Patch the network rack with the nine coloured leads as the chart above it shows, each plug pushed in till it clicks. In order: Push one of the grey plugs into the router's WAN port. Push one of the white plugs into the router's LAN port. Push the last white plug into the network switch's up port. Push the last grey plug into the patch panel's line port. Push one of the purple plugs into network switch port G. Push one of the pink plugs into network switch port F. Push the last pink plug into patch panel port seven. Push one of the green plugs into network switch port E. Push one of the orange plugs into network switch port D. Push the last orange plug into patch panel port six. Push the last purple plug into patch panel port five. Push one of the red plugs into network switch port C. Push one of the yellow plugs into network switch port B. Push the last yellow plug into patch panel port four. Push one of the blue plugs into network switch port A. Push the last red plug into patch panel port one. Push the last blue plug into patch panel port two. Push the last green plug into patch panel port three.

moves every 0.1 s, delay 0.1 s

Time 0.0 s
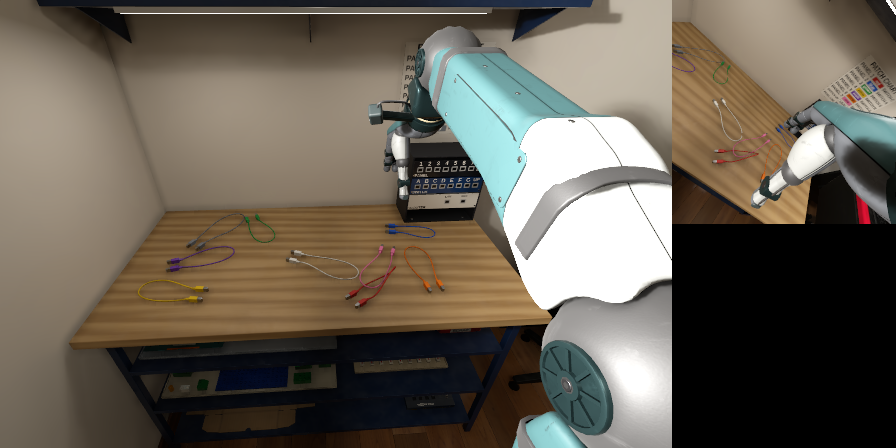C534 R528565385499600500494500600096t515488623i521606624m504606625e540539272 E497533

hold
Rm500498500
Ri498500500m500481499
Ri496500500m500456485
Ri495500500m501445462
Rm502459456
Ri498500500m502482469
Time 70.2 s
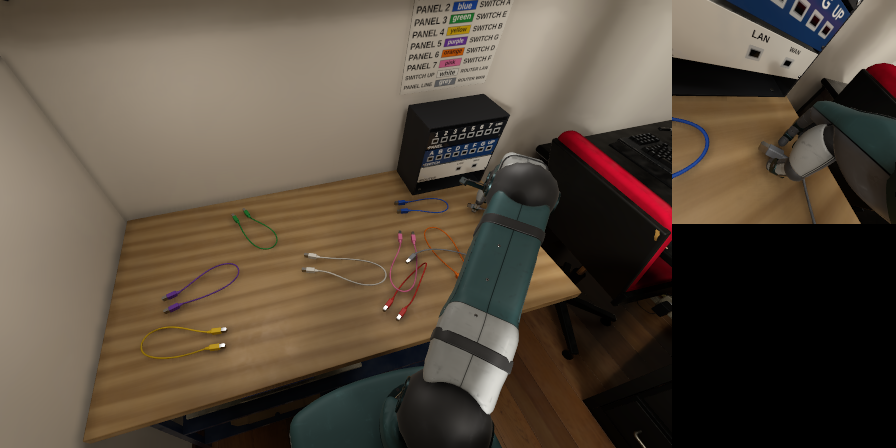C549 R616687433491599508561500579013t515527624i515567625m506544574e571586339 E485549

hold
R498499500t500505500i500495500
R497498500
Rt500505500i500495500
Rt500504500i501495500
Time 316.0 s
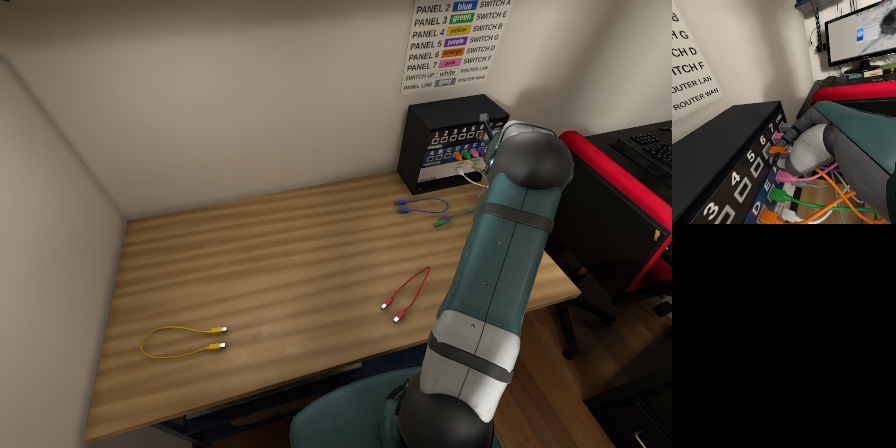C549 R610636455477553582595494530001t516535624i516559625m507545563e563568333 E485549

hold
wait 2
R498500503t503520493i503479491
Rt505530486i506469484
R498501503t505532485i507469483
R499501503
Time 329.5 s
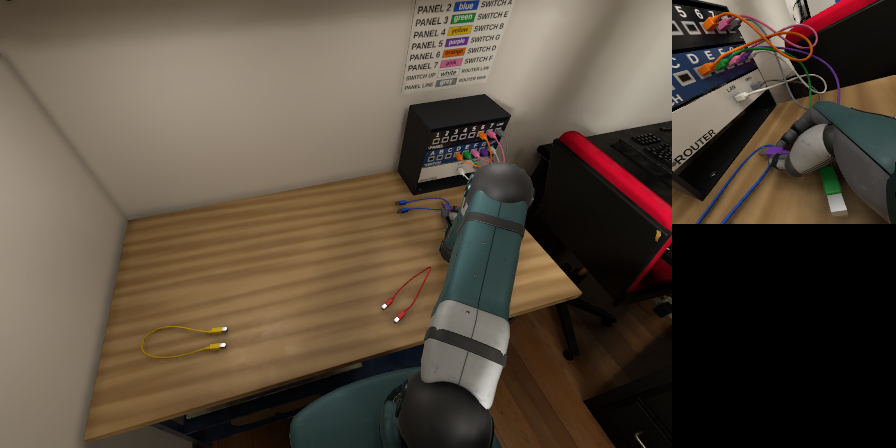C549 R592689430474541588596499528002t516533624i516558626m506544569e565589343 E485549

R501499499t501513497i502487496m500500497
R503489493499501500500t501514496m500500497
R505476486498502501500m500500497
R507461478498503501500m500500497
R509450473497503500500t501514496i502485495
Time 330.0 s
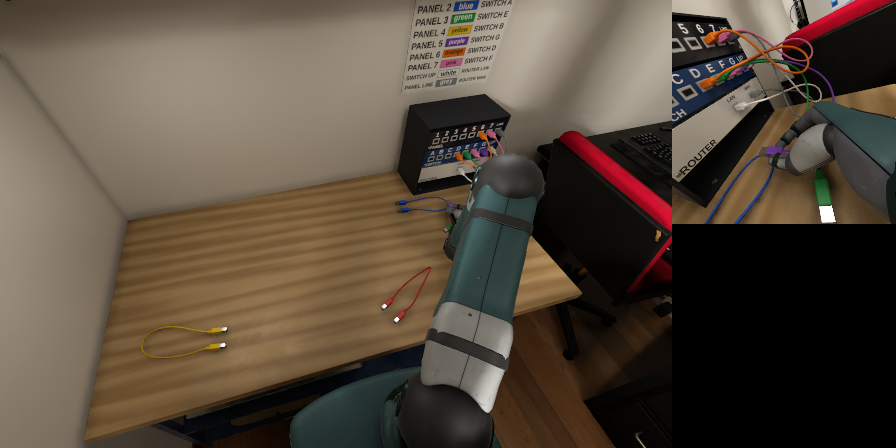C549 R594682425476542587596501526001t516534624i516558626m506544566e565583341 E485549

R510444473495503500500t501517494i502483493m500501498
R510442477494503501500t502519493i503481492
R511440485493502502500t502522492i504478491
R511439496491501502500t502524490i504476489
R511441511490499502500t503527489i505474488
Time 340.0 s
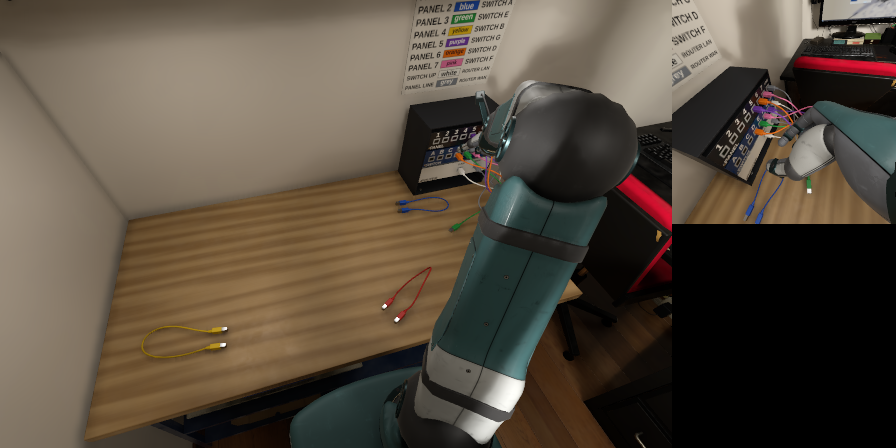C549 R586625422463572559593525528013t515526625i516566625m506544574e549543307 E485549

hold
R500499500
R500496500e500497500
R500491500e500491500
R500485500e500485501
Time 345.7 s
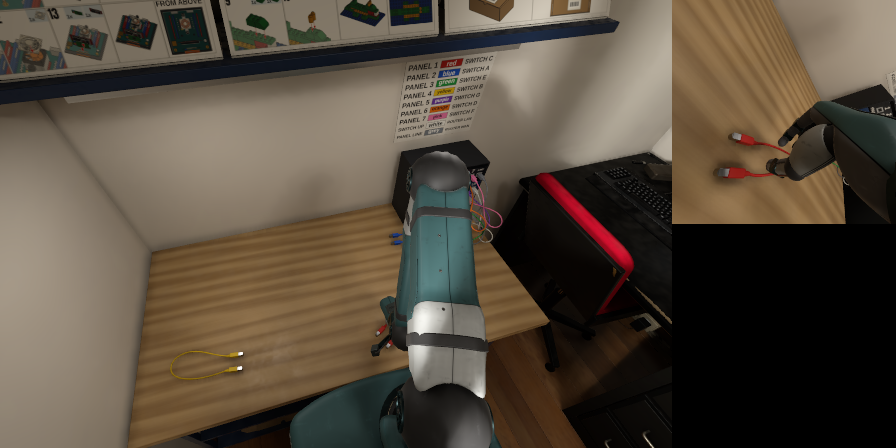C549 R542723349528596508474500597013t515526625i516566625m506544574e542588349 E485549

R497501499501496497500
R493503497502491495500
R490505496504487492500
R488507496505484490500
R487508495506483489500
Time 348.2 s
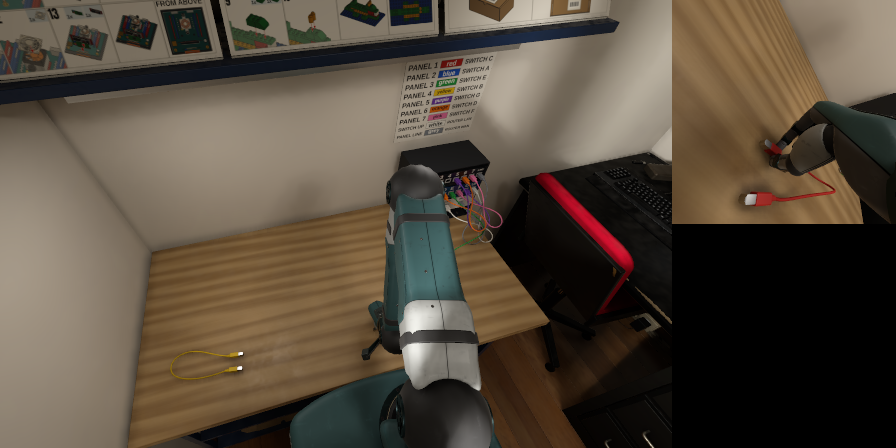C549 R534732351522597507473499596002t514534625i516558625m506544573e534598353 E485549

R503500505498522515500i500495500m500500497
R503501504499522515500
R503501504500522515500m500500497
R504501503502522515500
R504502503504522515500
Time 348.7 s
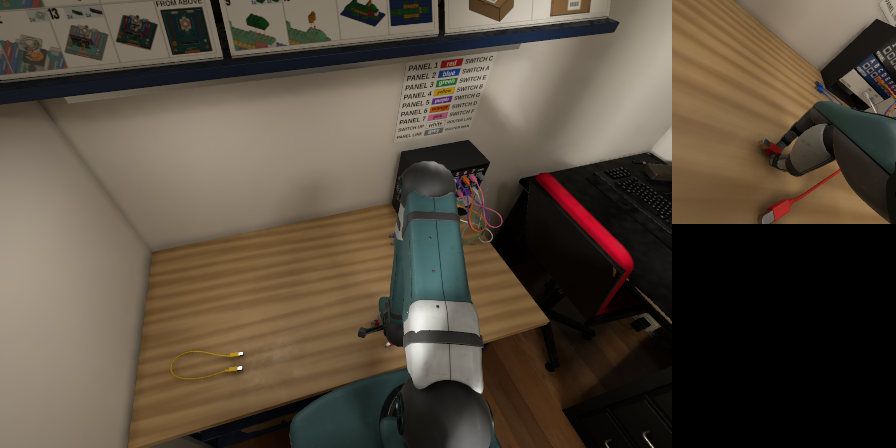C549 R535731353494600501515500599001t514534624i516557626m506544569e539595352 E485549

R503502502505522515500
R503502501506522515500
R503502501508521515500
R503503500510520515500
R502503500511519515500
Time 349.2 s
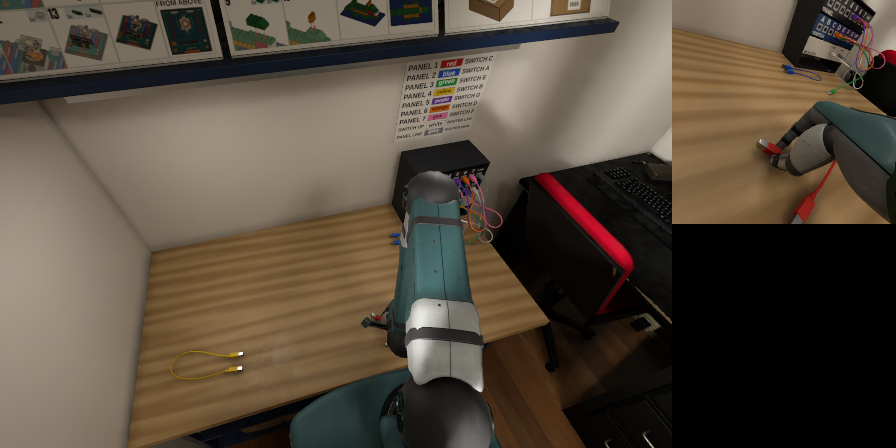C549 R535732355469593520554500584001t514535624i516558626m506544568e542602353 E485549

R502504500513518516500
R502504500515516516500
R501505500517515515500
R501505501518513515500
R501505501519511514500
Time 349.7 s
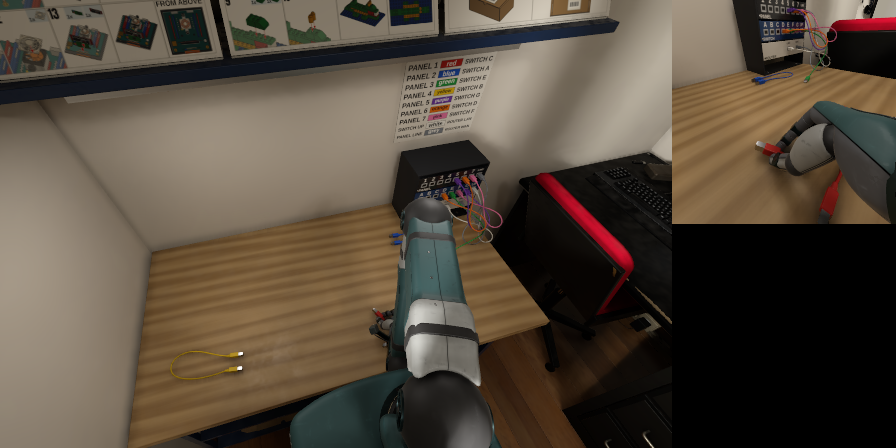C549 R535732356455571554577501564001t515535624i516558626m506544568e544619354 E485549

R501505501519509513500
R501504500517506511500
R501503500513504508500
R501502499508502504500
R500501499
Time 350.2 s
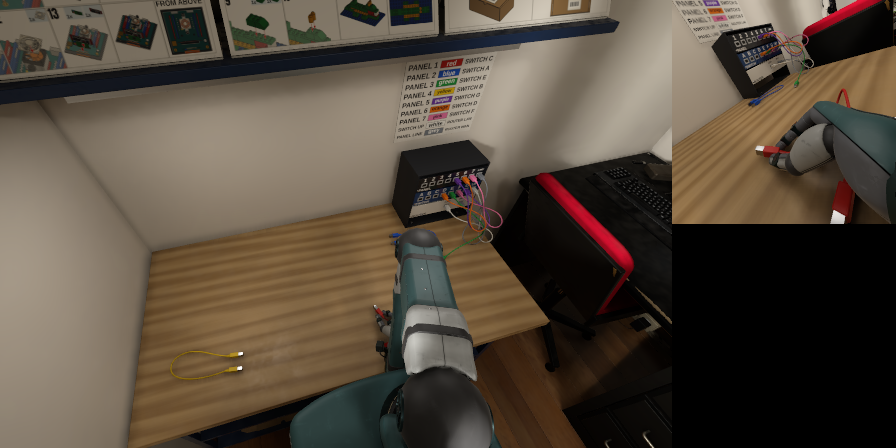C549 R536733357451542577585501553001t515535624i516558626m506544568e544640351 E485549

hold
hold
hold
R500498501t500506499i501494498
R500488506498500500500t500507498i501493497m500500499
R500474513496499498500m500500498
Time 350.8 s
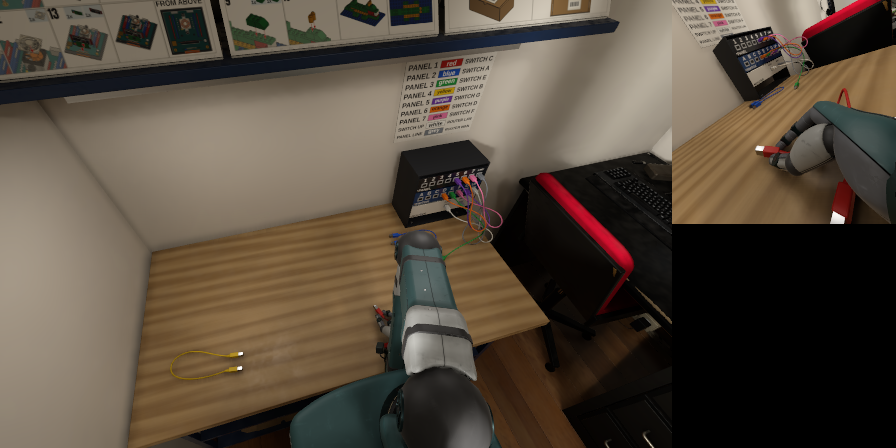C549 R536732358451541577585500553001t515535625i516558626m506544568e544641351 E485549

R499458522493497495500t501508498
R498446527489495492500i501492497m500500498
R497442528486493491500t501509498i501491497m500500498
R497443527484492490500t502511497i502489497m500501497
R496444525483491489500t502513496i502488496
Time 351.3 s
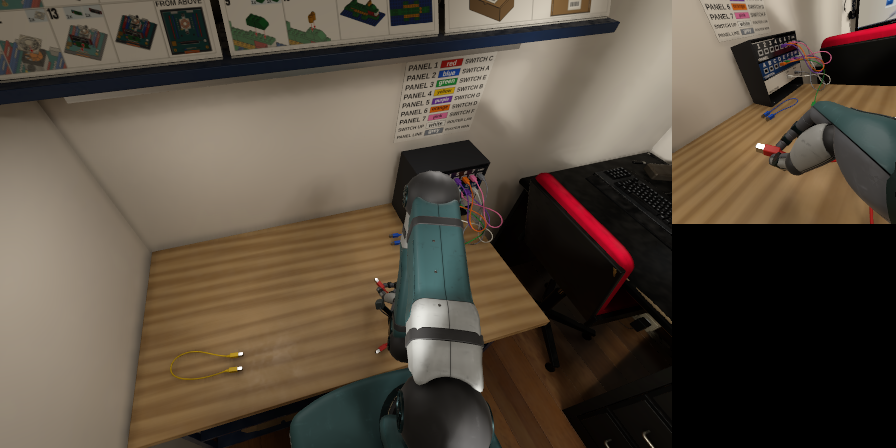C549 R535707370451561563580501560001t515535625i516557625m506544565e543601353 E485549

R496446522483489489500t501514495i502486495
R495445518482488489500m500500499
R494440511481486488500
R491437505483483487500
R486437502489478485500
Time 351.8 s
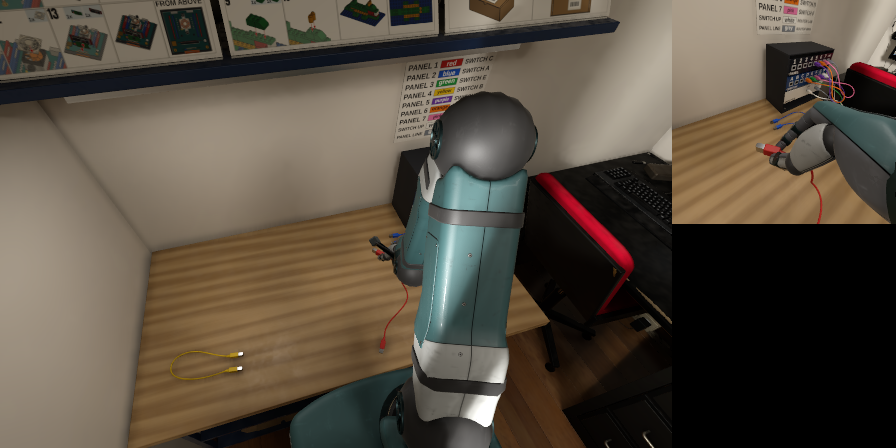C549 R533677378457586528565508576000t515536624i516557626m506545563e537549320 E485549

R482443504498475483500
R478457509510476484500
R476471516519479486500
R475484523525482487500
R475494527529485489500
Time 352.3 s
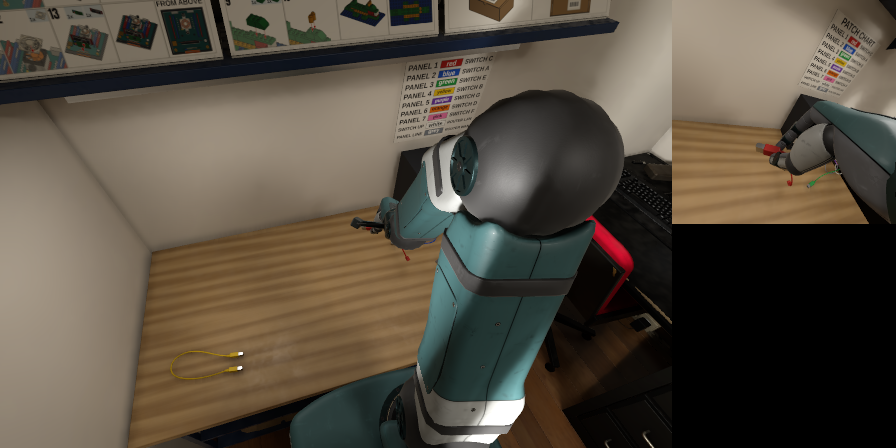C549 R523653383476593527528480594000t515536624i516557626m506545563e533536293 E485549

R476499528532488490500
R480503527533490490500
R486508526533493490500
R496515525533497491500
R514526524531503491500
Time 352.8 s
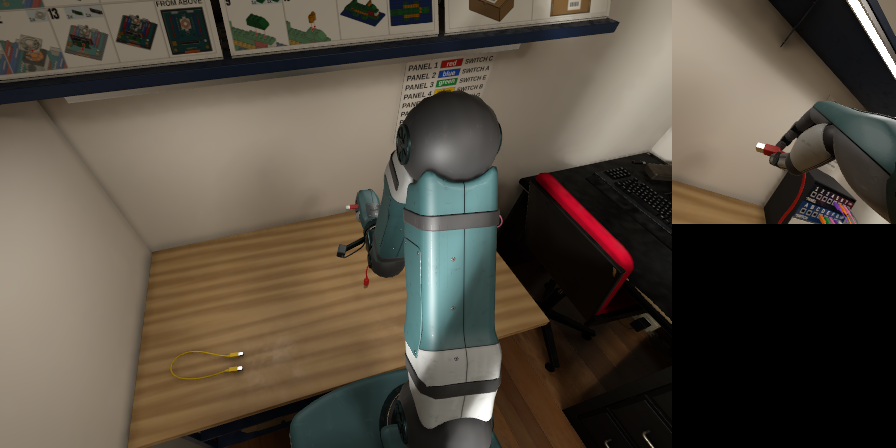C549 R514653399485568572501428569000t515536624i516557626m506545563e528549319 E485549

R531534521526507493500
R544538514516510496500
R551538508508511498500
R553537506503511499500t501512496i502487495
R555535506501511500500t502514496i503486495
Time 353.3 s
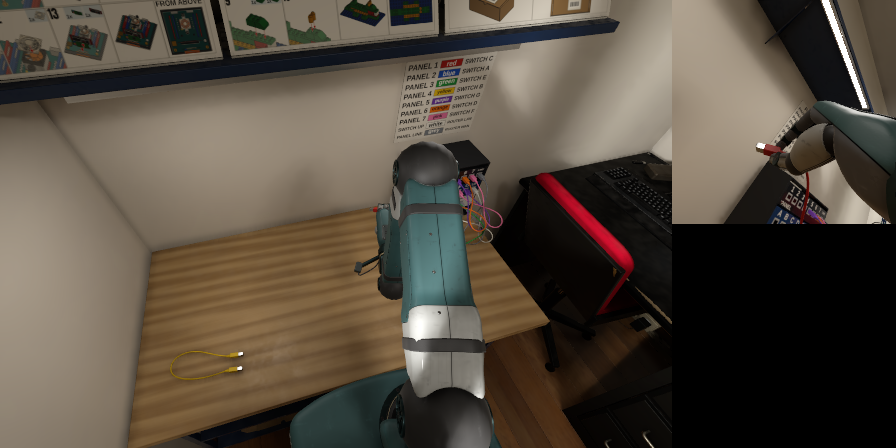C549 R534670408504543590501410543000t515536624i516557626m506545563e535582347 E485549

R557533508501512500500
R558530508503512499500
R560525508504512499500
R561518508506512499500
R563510509509511497500
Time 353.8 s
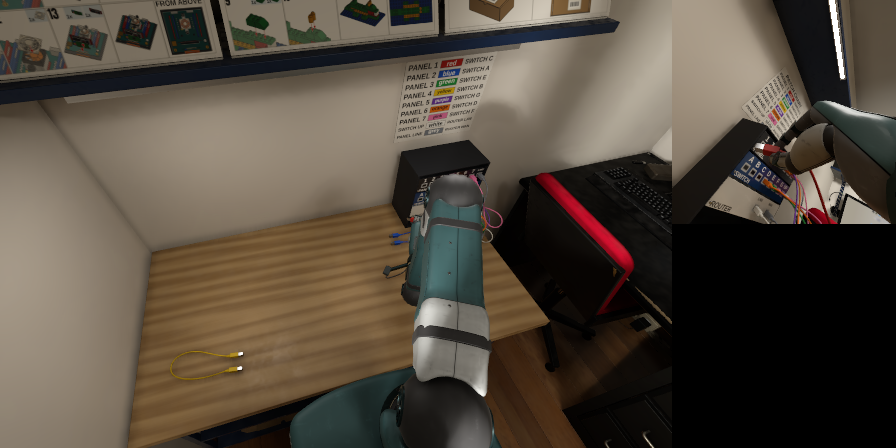C549 R566686413523537590508407537000t516536625i517557626m506545563e552602351 E485549

R559507515512510496500
R550511529514507495500
R537515542514504495500
R521517547512500496500
R507516543509498497500
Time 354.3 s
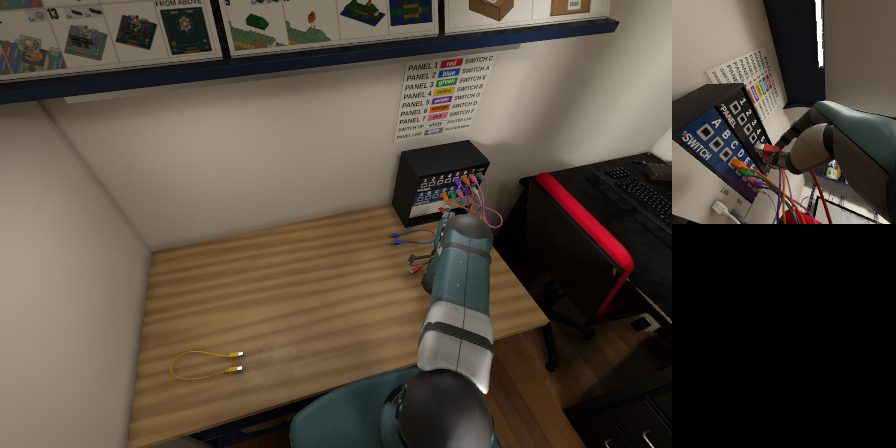C549 R592692429537513592504401512000t516536625i517557626m506545563e564626349 E485549

R500513534506498497500
R497508523503499498500
R498503511501499500500
hold
Rt501510497i500489496
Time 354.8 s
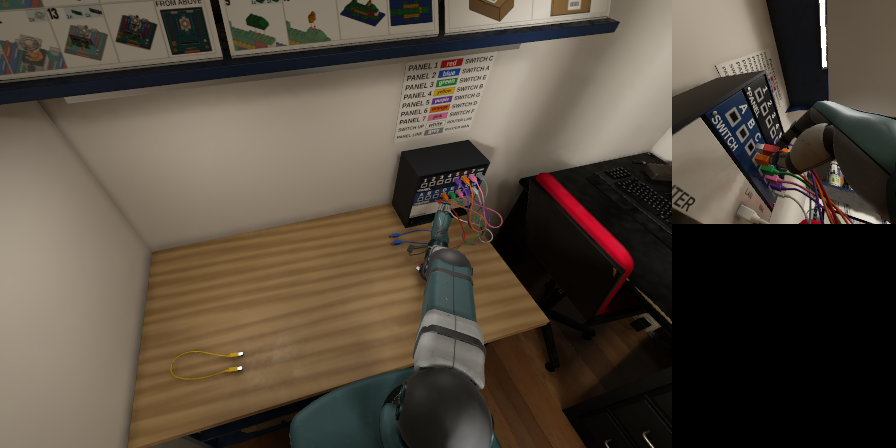C549 R593696442535504594500400504000t516536625i517557626m506545563e561649344 E485549

Rt501506498i500493497
R499500500t501507498m500500501
R499500500i501493498
R498499500
hold
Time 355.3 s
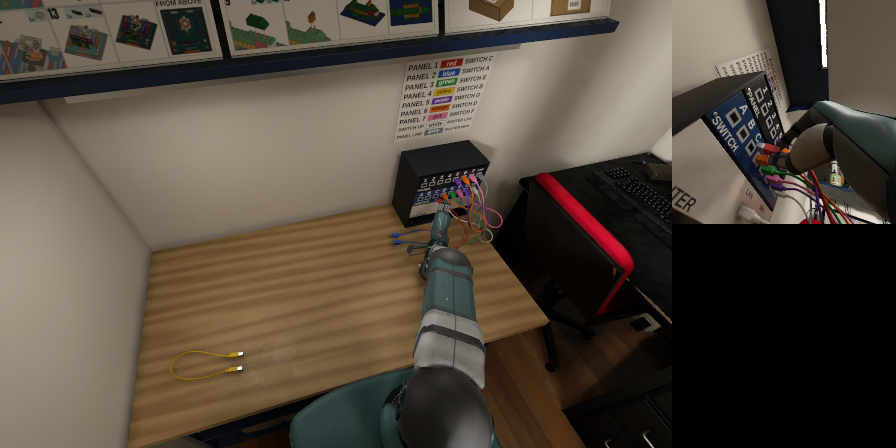C549 R592696442535504594501400504001t516535625i516558626m506545564e561648345 E485549

hold
Rm500499501
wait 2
R500500501
R500501503499501499500
R500501505499501498500
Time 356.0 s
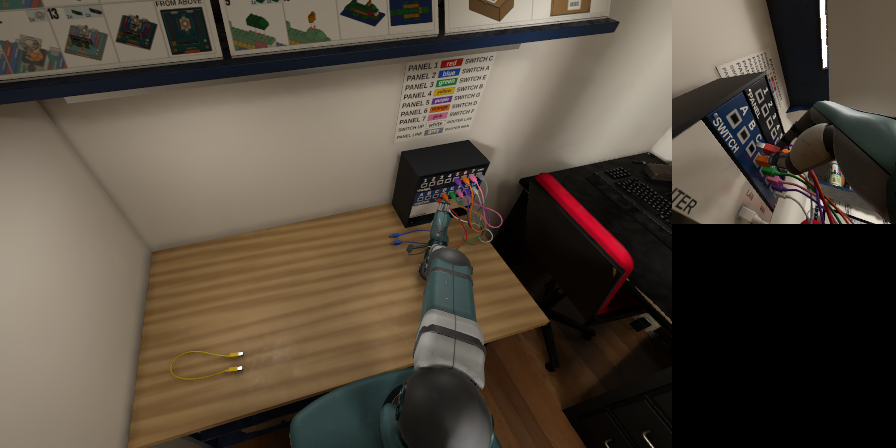C549 R592696443535504594500400504001t516535625i516558626m506544565e561648345 E485549

R500501505499501498500
R500501505498501498500
R500501505
R500500504500500500500
R500499503
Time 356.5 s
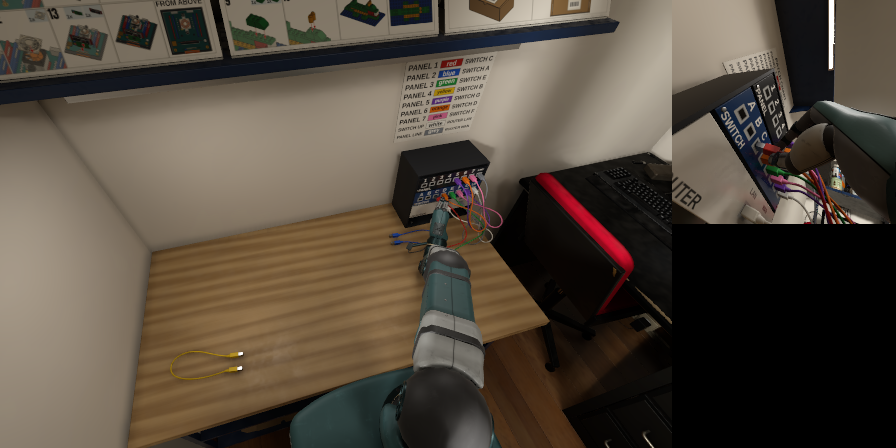C549 R592696445537505593497400507001t516535625i516558626m506544565e560650344 E485549

R501498503
R502498503
R502498502
R502498502
Rt499507498
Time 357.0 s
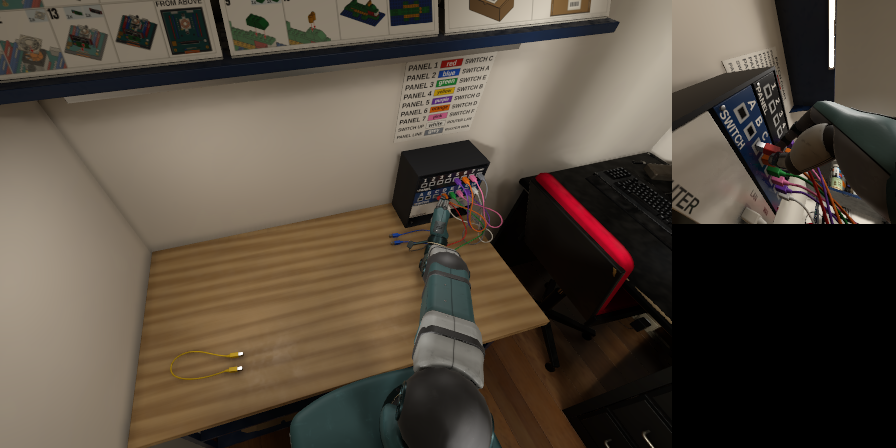C549 R593696447536505593498400506001t516535625i516558626m506544565e560651344 E485549

R500500501
R498501500
R496502500
R496502500t501508498i501491497
R495502500500499500500t502509497i502490496
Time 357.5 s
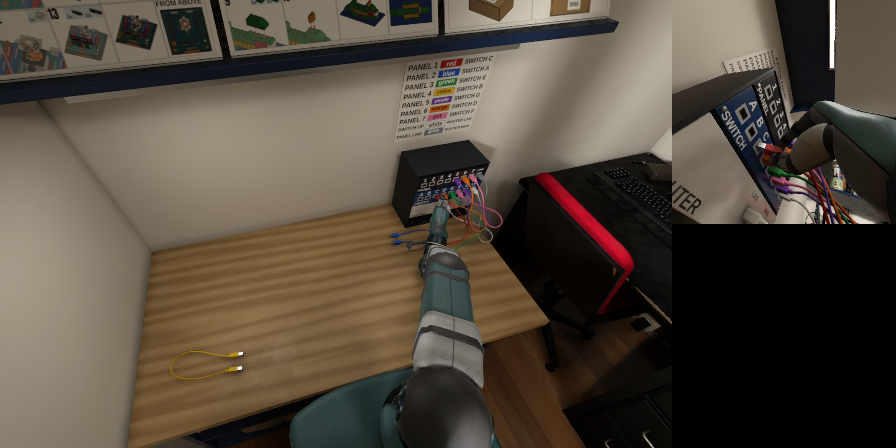C549 R592696447536505593497400506001t514535625i516558626m506544565e559651344 E485549

R495502501t502511497i502488496m500501499
R495503501499499500500t502512497i502487496
R494503501t503513496i502486495m500501498
R494502501499499500500t504514495i503485494
R495502502
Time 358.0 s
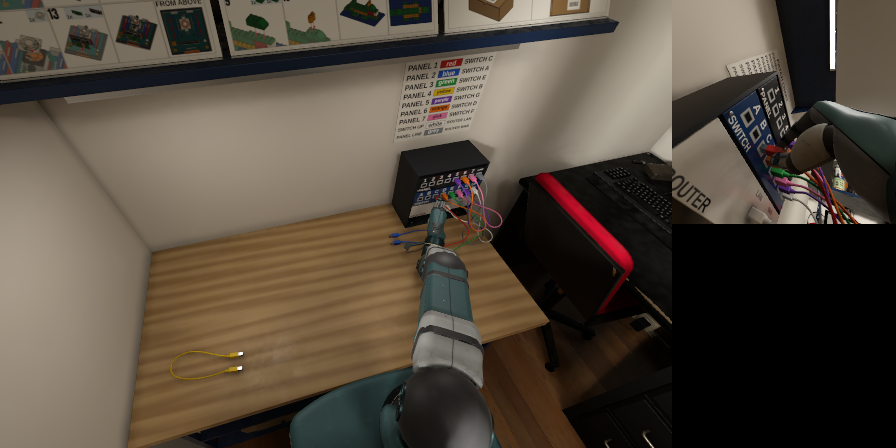C549 R590697447535506593498400507001t514536625i516558626m506545563e559651344 E485549

R497501502499500500500
R498501502t502514496
hold
hold
hold
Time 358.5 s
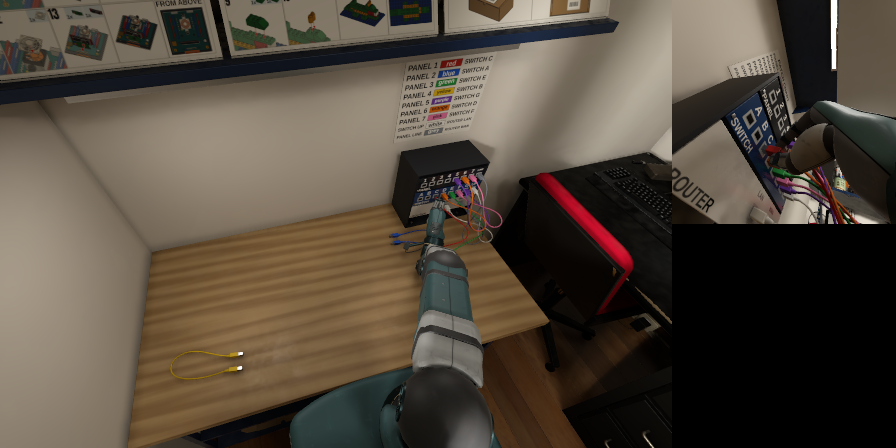C549 R589697447535506593498400508001t515536625i517557625m507545563e558650345 E485549

R499501503t503518494i503482493
Rt505528488i505473487m500499501
Rt505534484i506467482
R499501502t505534483i506466481
R499501502m500501500
R499502503499500500500m500501499
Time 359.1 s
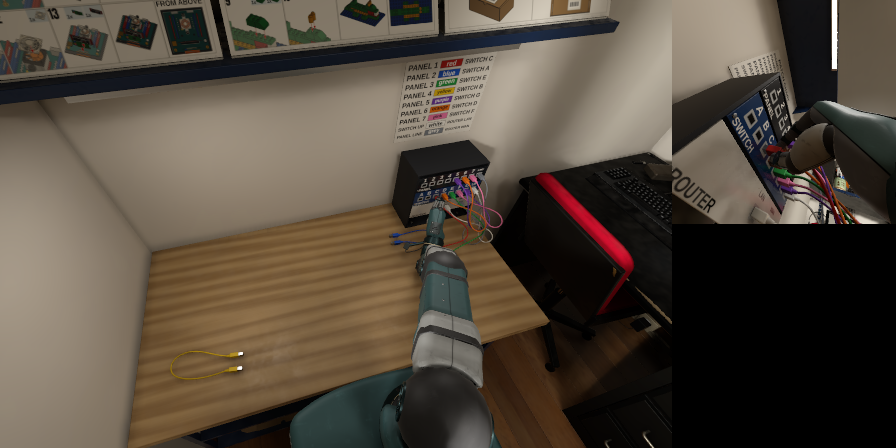C549 R589697447535506593498400508000t515537624i516557625m507544563e558651344 E485549

R499502505
R498503507498499501500
R497504508
R496503510
R495503511499499500500
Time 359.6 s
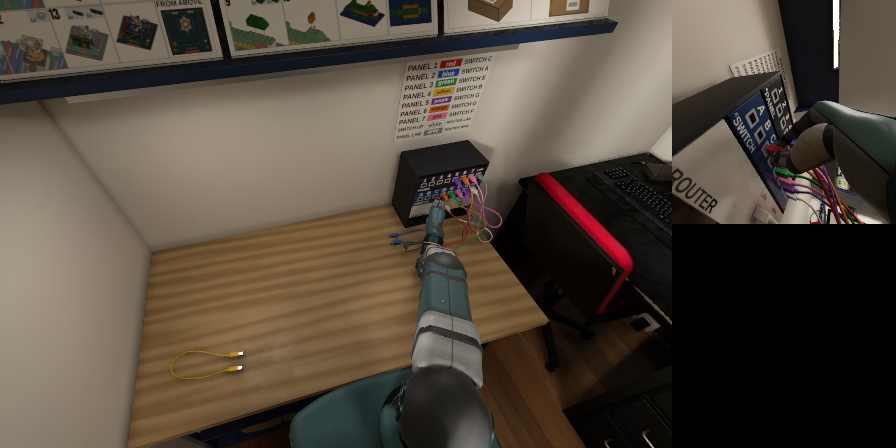C549 R589697449534507594498400509000t514537624i516558625m507545563e558652345 E485549

R495504510
R495503509
R495503509
R497502506
R499501503500500500500
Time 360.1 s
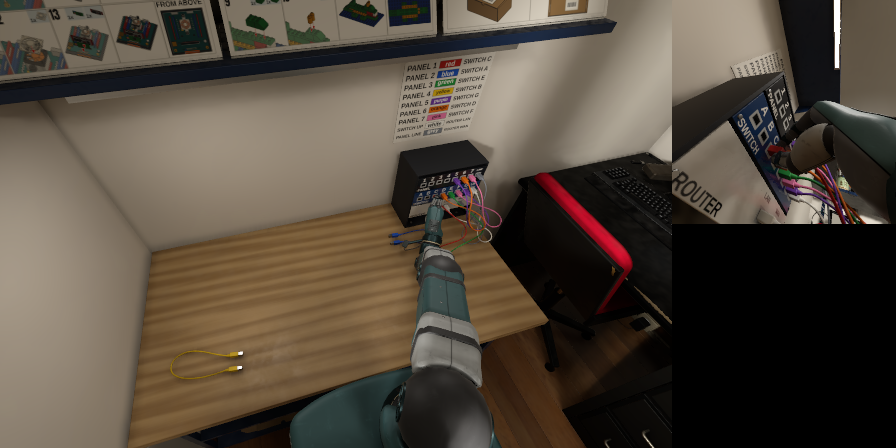C549 R588697450534507594498400508000t513538624i516558626m507545563e557654345 E485549

R500501503
R499501503
hold
R500501503
R500501501500500500500
hold
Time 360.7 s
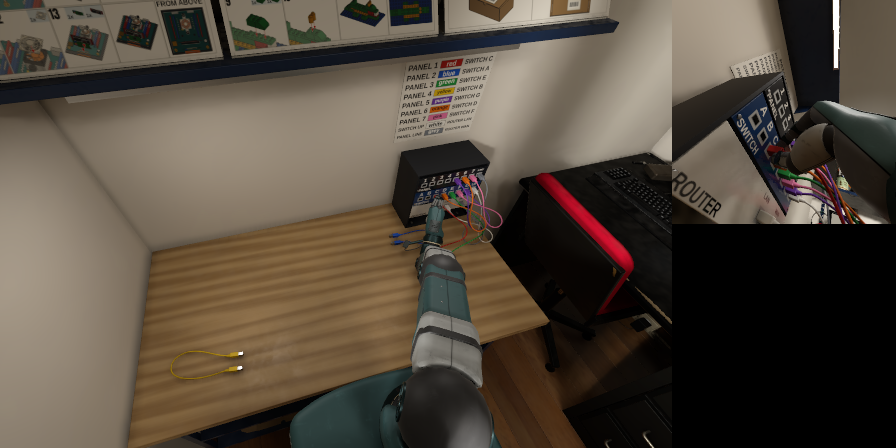C549 R589697449534507594498400508000t514538624i516558626m507545563e558653344 E485549

hold
hold
R500500500
hold
Rt505533483i507467482
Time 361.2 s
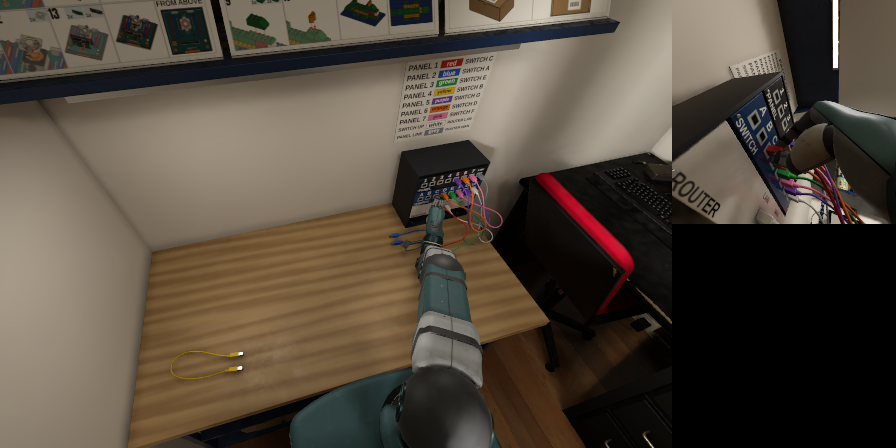C549 R589697449534506594498400507000t514537624i516558626m507545563e558653344 E485549

hold
Rt504531485i506468483
Rt502516494i503484494
Rt500499500i499500500
Rt500498500i499502500
Rt500496500i499504500
Rt501488500i500511499m500499503
Rt501488500i500512499m500499504
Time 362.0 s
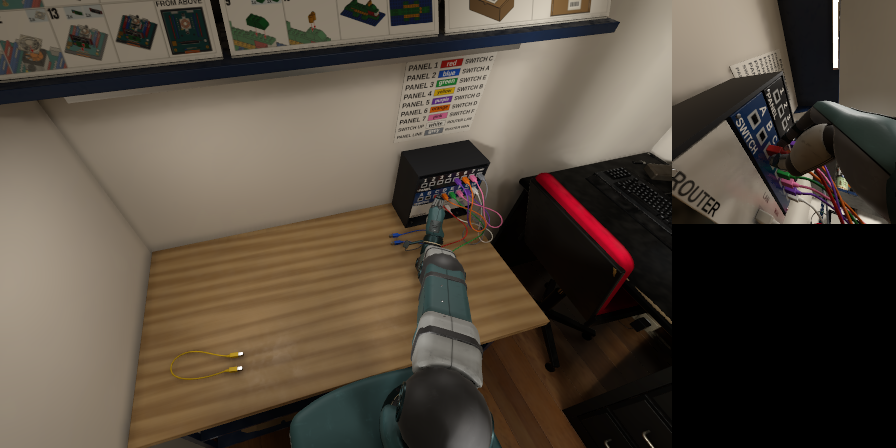C549 R589697449534507594498400508005t514534624i515562626m507545563e558652344 E485549

Rt501492500i500507500m500499508
Ri500501500m500499507
Rm500500506
Rm500499503
R496499494m500500502
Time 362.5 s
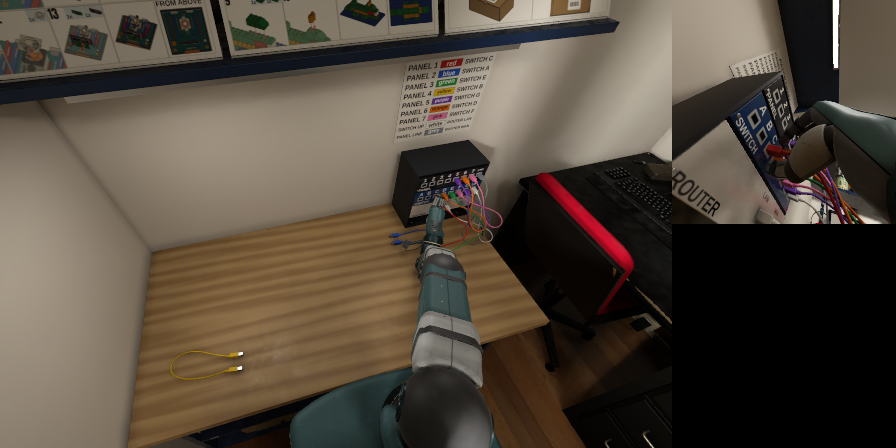C549 R589697449534507594498400508018t515524624i515570625m507544572e558652344 E485549

R491497485499500500500
R486493475496499501500
R482488467493499502500
R479485462491499502500
R474484458487499502500m500500501
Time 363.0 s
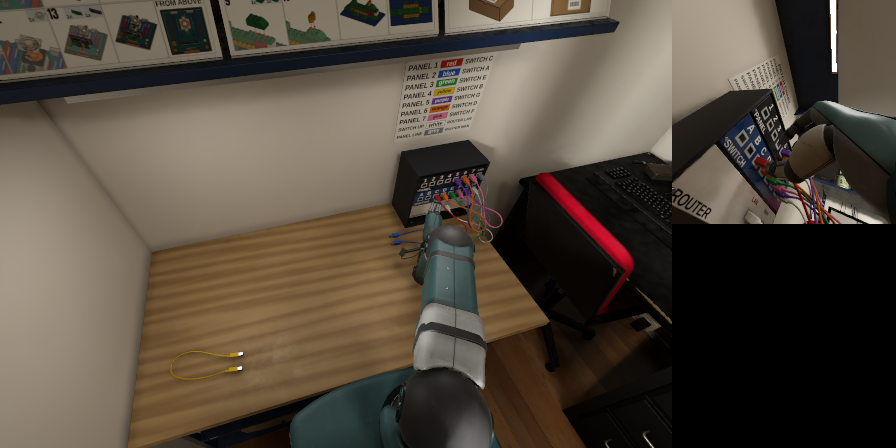C549 R582694436533515593500401516018t515524624i515570625m507543574e559635349 E485549

R468484456483498501500
R462488457479498497500
R457494460476497493500
R454499463474495489500
R452502464474493487500
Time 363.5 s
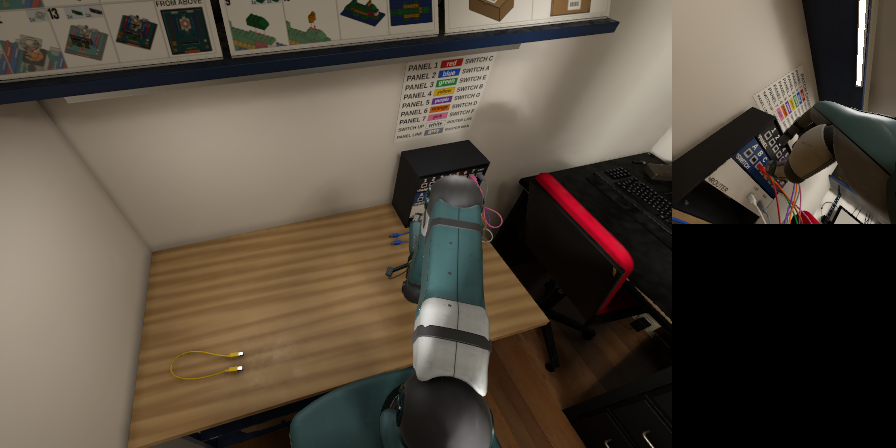C549 R563690413531547583494414551018t515524624i515570625m507543574e553603351 E485549

R451504464474490485500
R451505465474487483500
R451506467474485482500
R451507467475482482500
R452508467477480482500
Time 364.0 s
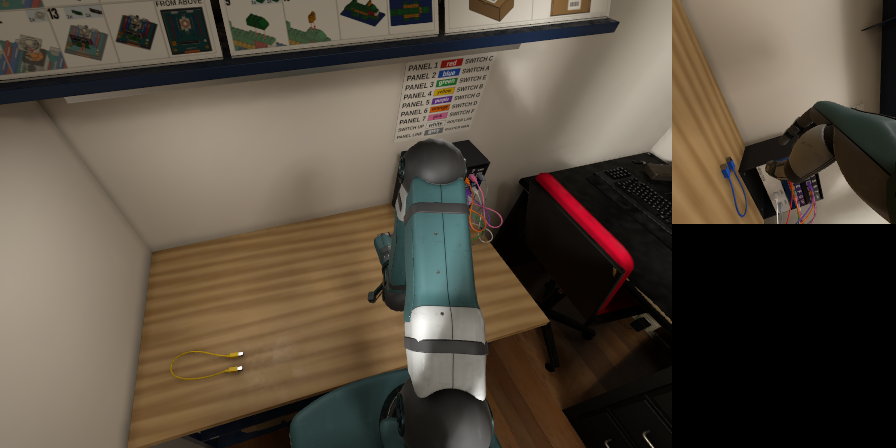C549 R537693393535571561457454578018t515524624i515570625m507543574e537580346 E485549

R452508469478478481500
R453508470480477481500
R455508470481476482500
R455508471482475482500
R456508472483474483500
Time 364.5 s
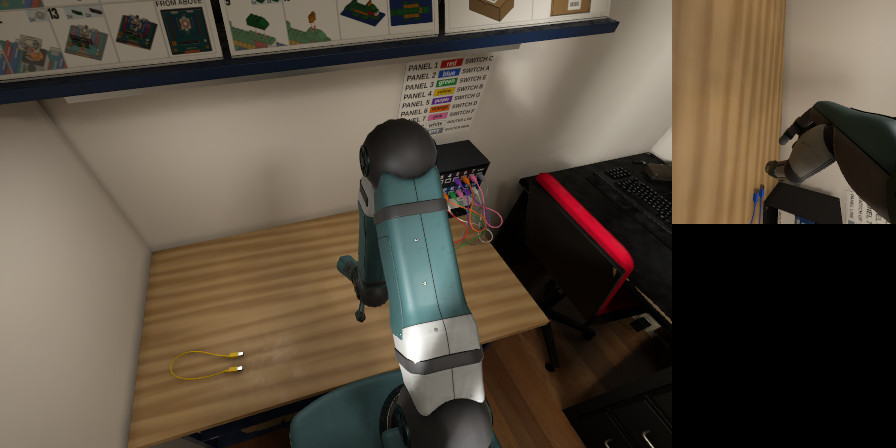C549 R514698376539578548420504559018t515524624i515570625m507543574e520566336 E485549

R457508472484473483500
R457508472485472483500
R458508471486471484500
R458508472487471484500
R458508472487471484500
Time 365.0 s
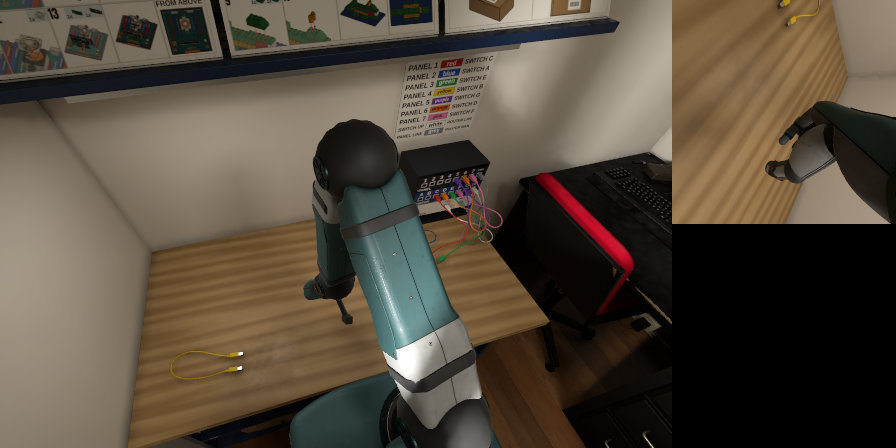C549 R493703361540578548410542507018t515524624i515570625m507543574e505561326 E485549

R459509471487470485500
R460509471488470485500
R460508472488470485500
R460508472488470485500
R460509472488470485500
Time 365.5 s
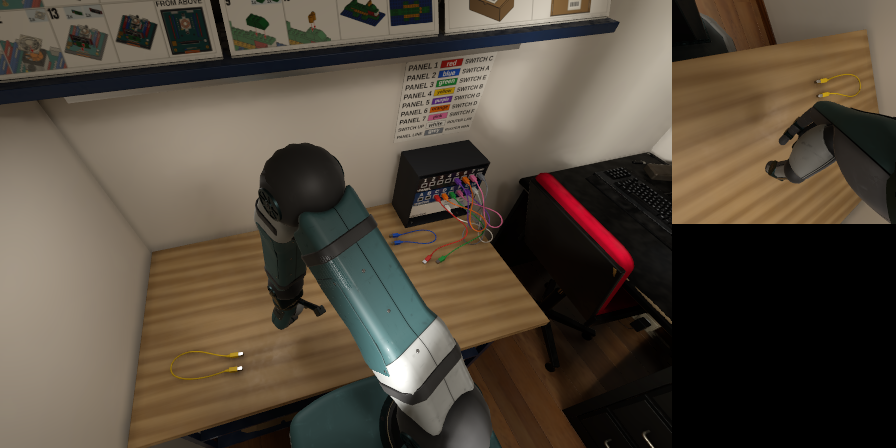C549 R472707346534579551438560450018t515524624i515570625m507543574e490563318 E485549

R461509473488470486500
R462509473488470486500
R463510474487470486500
R462510475487470486500
R461510475486471486500
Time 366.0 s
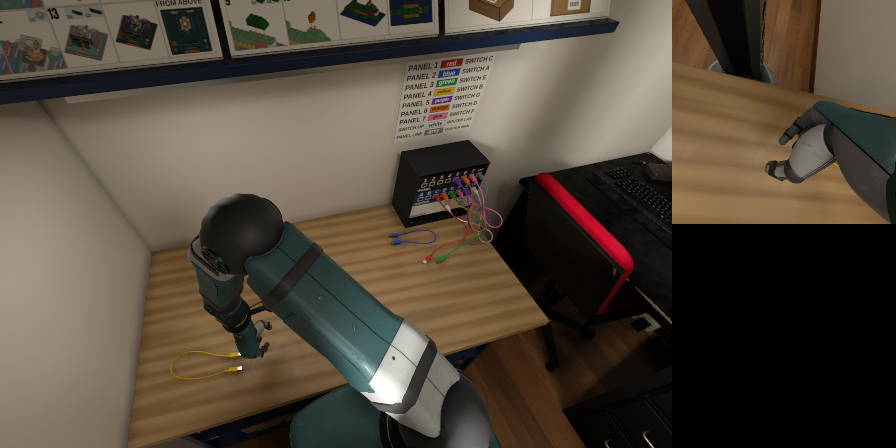C549 R450712331527582550494553415018t515524624i515570625m507543574e472575309 E485549

R462511475486472485500
R461512474485473485500
R460512474484474485500
R461512475485476486500
R465512477486479487500
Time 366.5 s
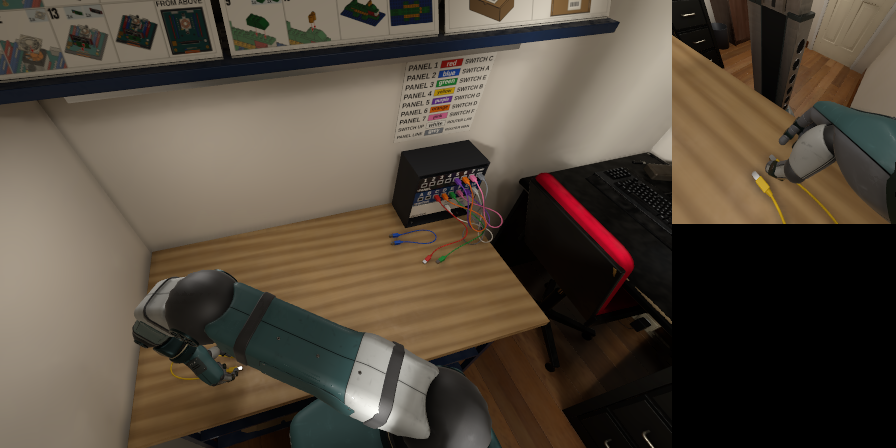C549 R428719316528588540551521417018t515524624i515570625m507543574e455600299 E485549

R473510481489484489500
R481507487492489493500
R490504493496495497500
R498502498499499499500
hold
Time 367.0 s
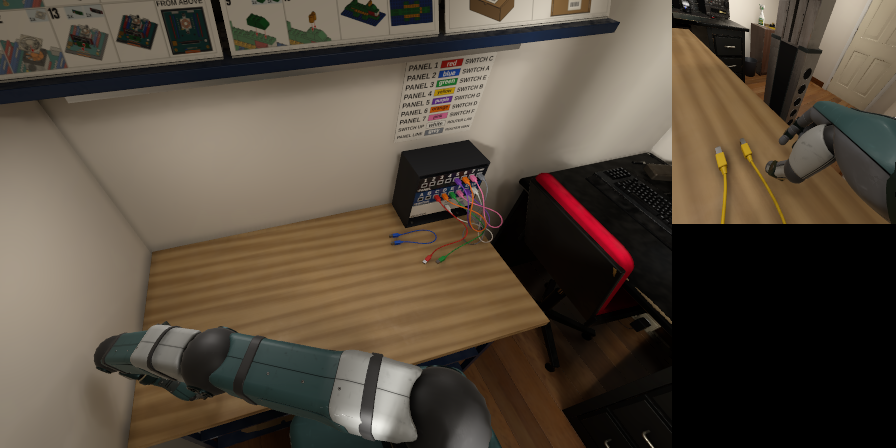C549 R418722308533589532570500428018t515524624i515570625m507543574e452630291 E485549

hold
hold
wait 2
R501499500
hold
hold
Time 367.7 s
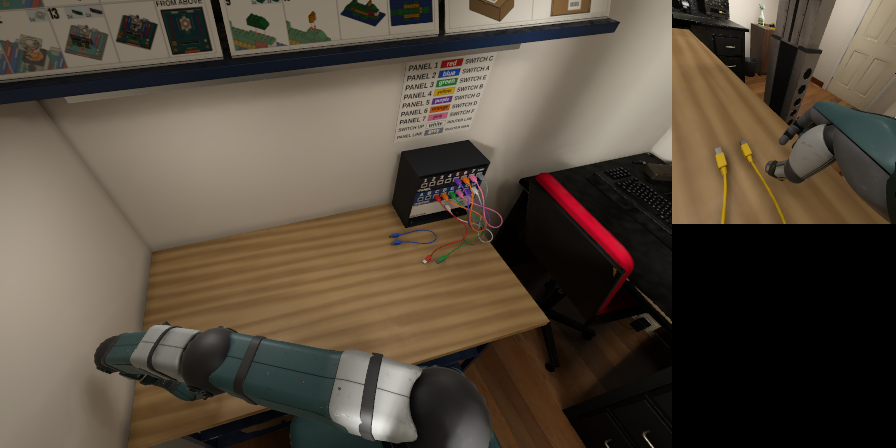C549 R418722308533589532570500428018t515524624i515570625m507543574e452630291 E485549

hold
R504503505500502499500t500503500i500498500
R509506511501504499500t501508499i501493499m500500498
R514509516502507498500t500504499i500497499m499500500
R516511517502508497500t500499500i499501500
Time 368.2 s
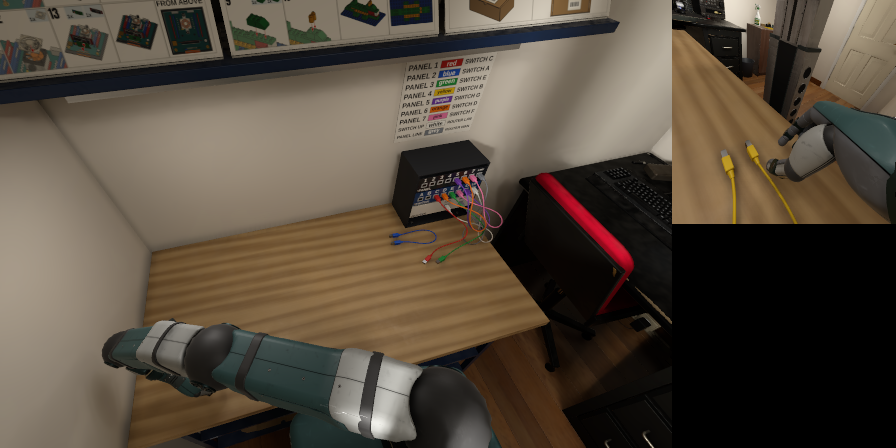C549 R421724311535588531566500425011t516528624i516566625m507543573e452631293 E485549

R513514515502507498500m500500501
R509514511502505499500
R506513505501503499500
R503510501
R500505500
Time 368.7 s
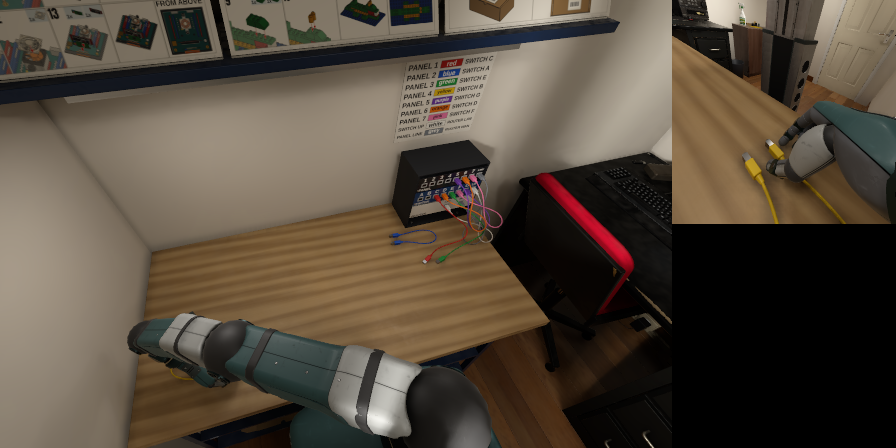C549 R426731317541586530559500419015t515526624i515568625m506543574e456639298 E485549

hold
hold
Rt499499500
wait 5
Rt499504500i500496500
hold
Ri500496500
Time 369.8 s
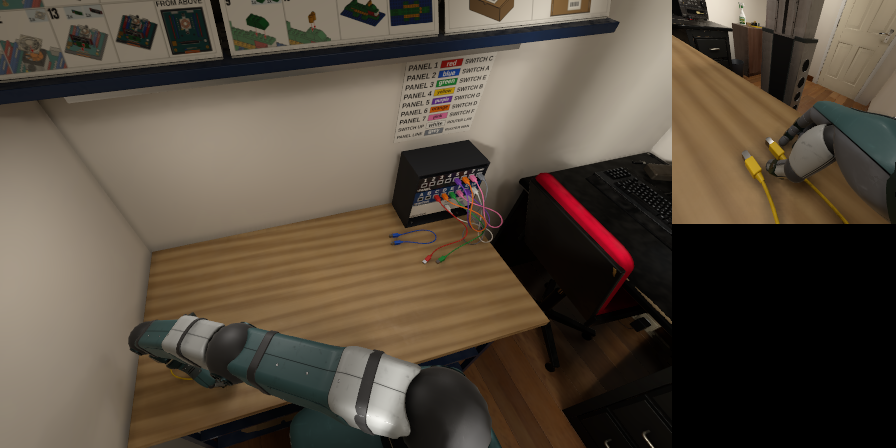C549 R426732317541586530559500419014t515526624i515567625m507543574e456641297 E485549

Rt500504500i501496500
R501501499t500504500i501496500
Ri500496500
Rt499504500i500496500
Rt499505500i500496500
